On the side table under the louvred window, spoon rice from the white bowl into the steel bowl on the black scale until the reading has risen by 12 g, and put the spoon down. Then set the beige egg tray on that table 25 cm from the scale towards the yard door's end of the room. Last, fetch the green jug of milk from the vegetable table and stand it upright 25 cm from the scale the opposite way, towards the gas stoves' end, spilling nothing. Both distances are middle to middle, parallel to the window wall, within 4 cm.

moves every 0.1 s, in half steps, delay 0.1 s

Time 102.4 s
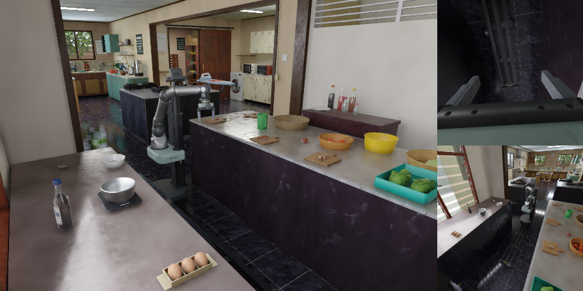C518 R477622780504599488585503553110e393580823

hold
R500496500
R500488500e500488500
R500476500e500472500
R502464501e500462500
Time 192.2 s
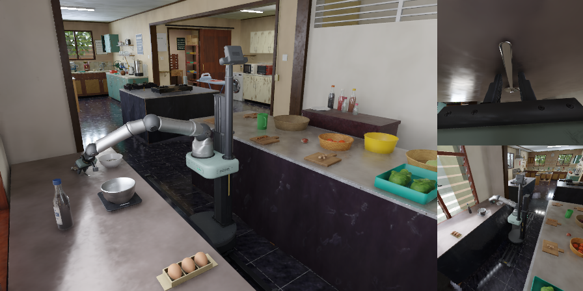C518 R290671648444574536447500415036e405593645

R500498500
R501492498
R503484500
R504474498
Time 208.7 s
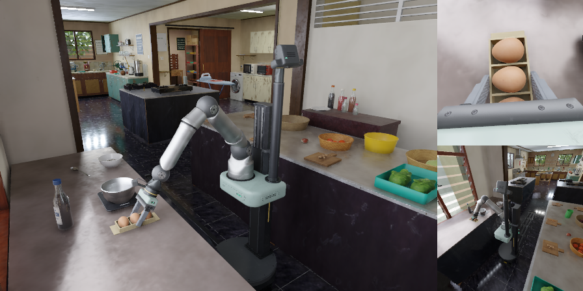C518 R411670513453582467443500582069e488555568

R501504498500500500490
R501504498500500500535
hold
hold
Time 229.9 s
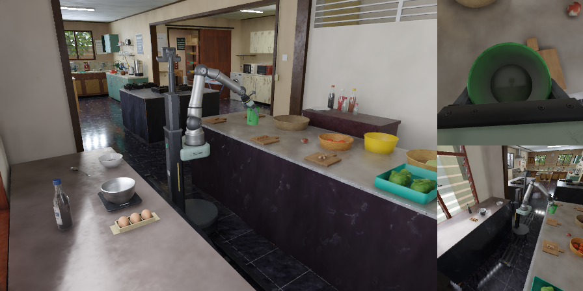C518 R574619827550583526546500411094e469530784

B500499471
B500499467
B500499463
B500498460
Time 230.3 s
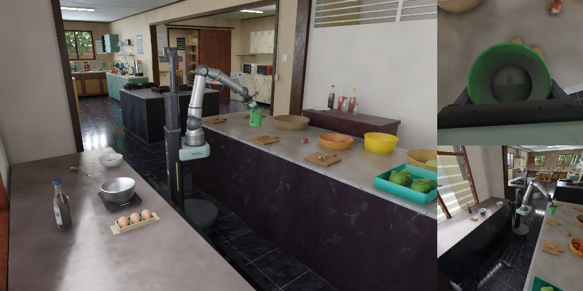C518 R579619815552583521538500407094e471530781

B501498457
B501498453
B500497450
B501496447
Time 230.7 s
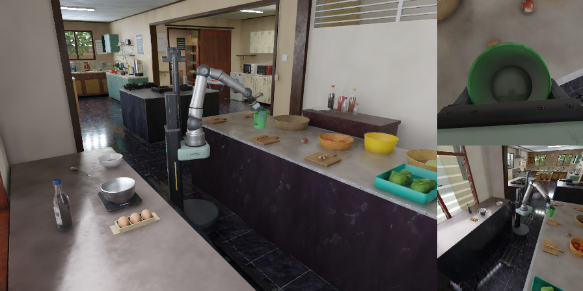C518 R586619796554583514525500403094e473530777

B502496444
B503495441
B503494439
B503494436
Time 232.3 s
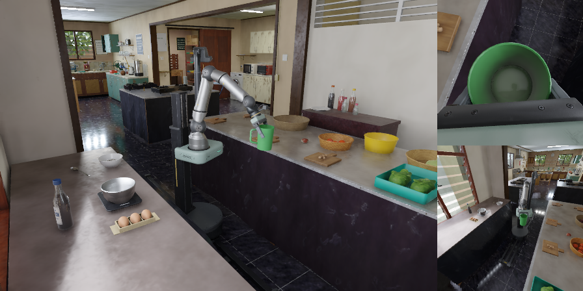C518 R573619664546583468443500418094e486530737

B516494415
B517496414
B518498414
B518498414
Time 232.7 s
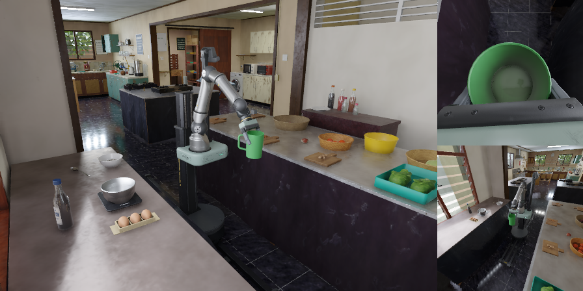C518 R552619630536583457423500436094e486530723

B518499414
B518501414
B517502414
B517503415
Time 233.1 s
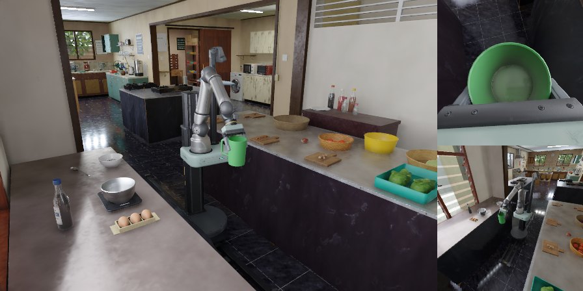C518 R524619603523583449409500458094e485530710

B516504415
B516505416
B515505417
B514506418
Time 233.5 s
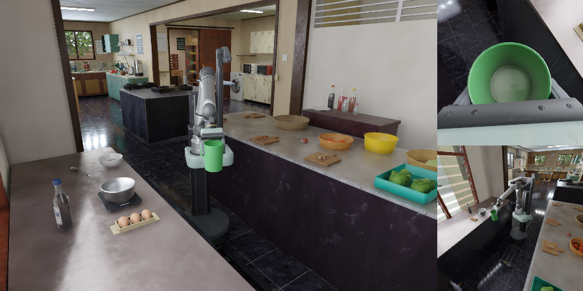C518 R492619586509583445401500484094e482530699

B512507420
B511508421
B510508423
B510507425
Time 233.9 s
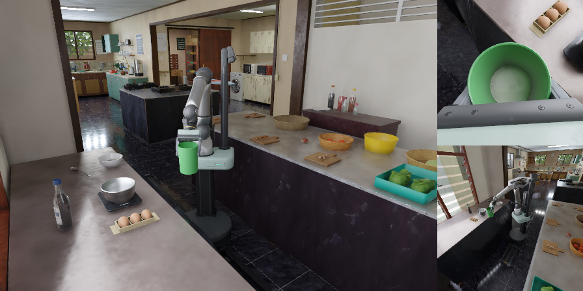C518 R459619579495583444400500509094e479530692

B508507426
B507507428
B506507430
B505507433
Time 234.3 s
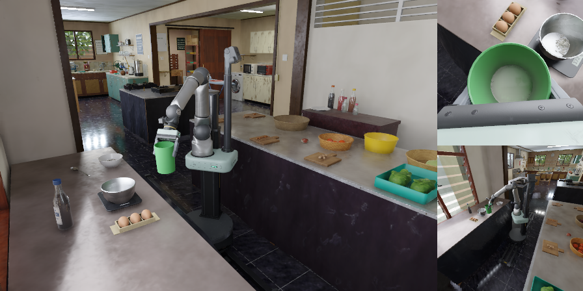C518 R430619582483583447405500531094e474530687

B504506436
B503505438
B503505440
B502505443
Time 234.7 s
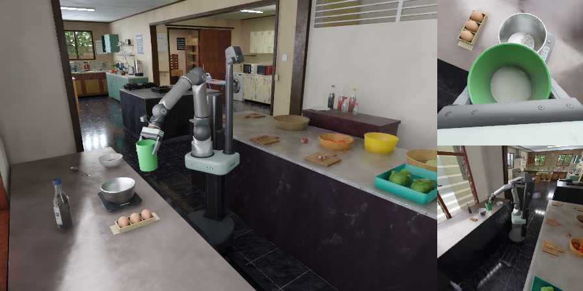C518 R405619591472583451413500549094e470530685

B502504446
B502503450
B501503453
B500503456
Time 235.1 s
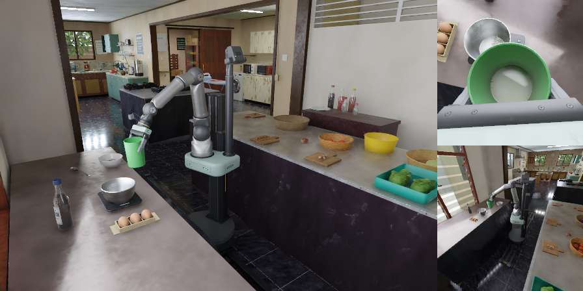C518 R386619603465583457423500563094e466530685

B500502459
B501501462
B501501466
B500501470
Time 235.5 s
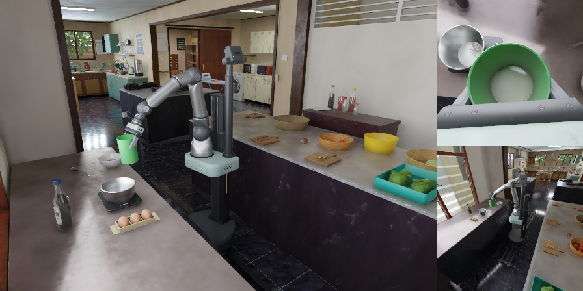C518 R373619615459583462431500573094e463530686

B500501473
B500501477
B500501481
B500500484
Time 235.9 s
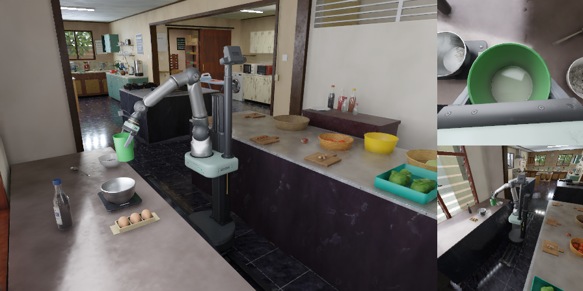C518 R365619624456583465438500578094e461530687

B500500487
B500500492
B500500496
hold
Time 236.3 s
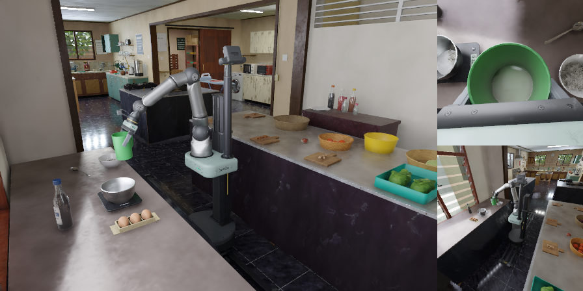C518 R362619629455583467441500581094e460530688

hold
hold
R497500497
R491504492
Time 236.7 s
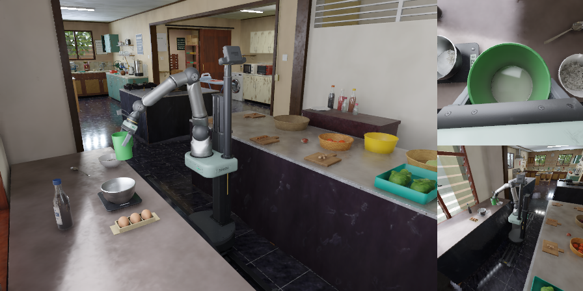C518 R362619629455583467441500581094e460530688

R480510486499500502500
R471516479
R459522472497502503500
R454526465
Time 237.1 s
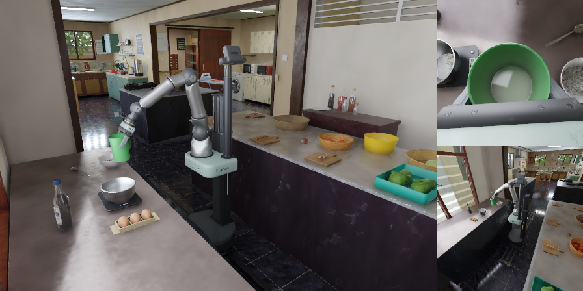C518 R358622626454582467441500581094e456532683

R449528464499502504500
R448532463498502506500
R454536465
R460538470499500502500
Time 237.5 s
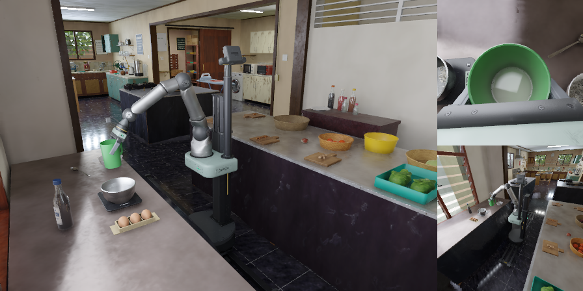C518 R346629618451581466443500582094e447538672

R469540478499500502500
R477544484
R485542490499500502500
R492540494
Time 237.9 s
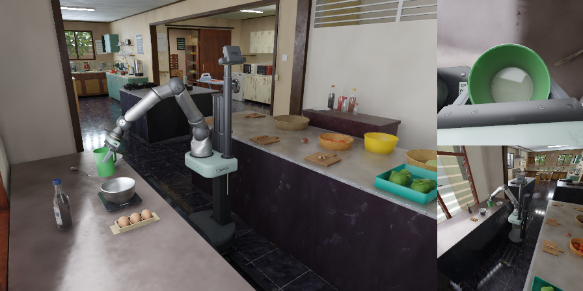C518 R339638613451580465443500582094e438544666

R497534497
R498528499
R500520500
R499516502
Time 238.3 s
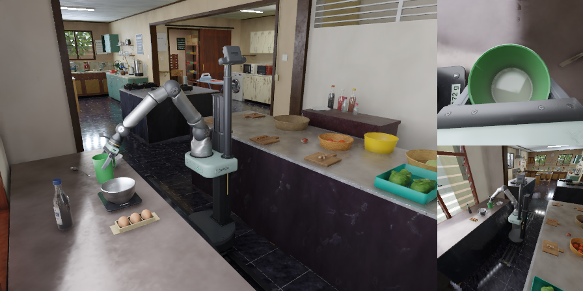C518 R337647611450579465443500582094e432547665

R500512500
R499508502
R503504500
hold
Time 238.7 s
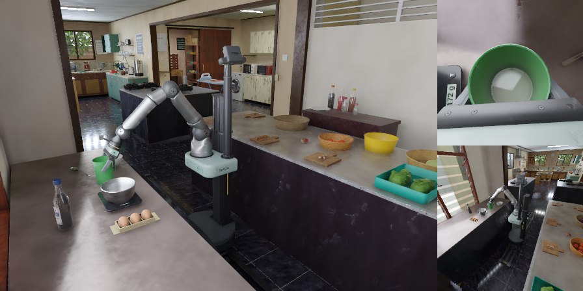C518 R337650612450579465443500582094e430548665

R502498501
hold
hold
R502500501
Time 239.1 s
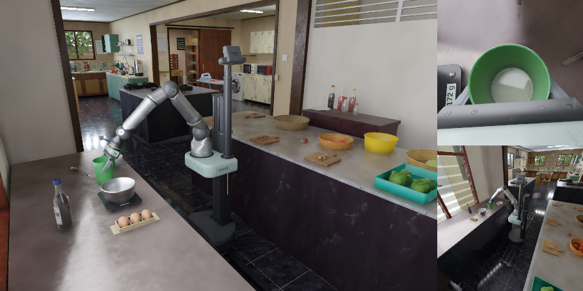C518 R337650611450579465443500582094e430548665

hold
R503502503
R505504504
R506506505
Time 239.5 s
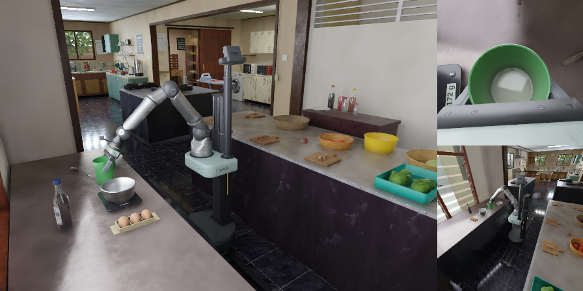C518 R338651612450579465443500582094e430548666

R506508505
R505508504
R505508504
hold
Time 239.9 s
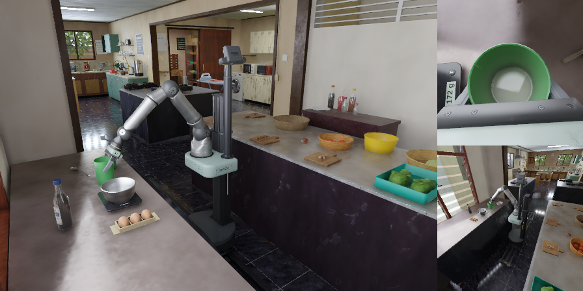C518 R339651612450579465443501582094e430547667

hold
hold
R504508501503500500490
R504506501
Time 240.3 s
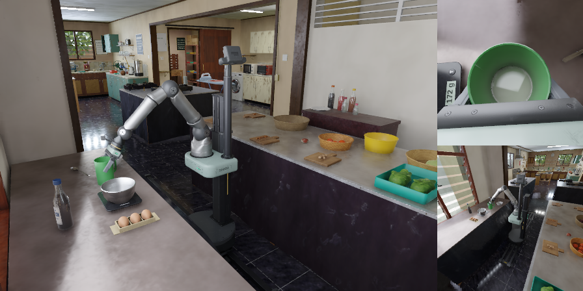C518 R339651613450579465443501582094e430547667

R502504501
R500504500500500500516
R500502500
hold
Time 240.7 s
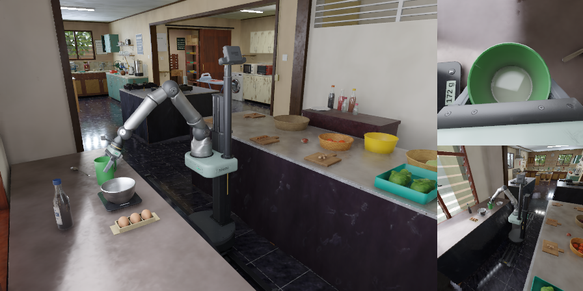C518 R339651613450579465443500582099e430547666

R502498501
R503494503
R508486506
R512478510
